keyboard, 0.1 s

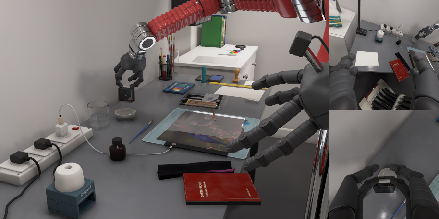R -152 359 1289, -33 82 47, 92 18 34, 22, tips 18 -19 146, 18 19 146, -18 21 147, -18 -21 147. L 139 194 476, -63 57 53, 40 -34 85, 126, tips 18 74 147, 18 -74 147, -18 -74 147, -18 74 147. Camera 1264, 0 35 94, 100 0 0

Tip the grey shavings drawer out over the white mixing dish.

R> a1 r1 w2 i4 e1 j2
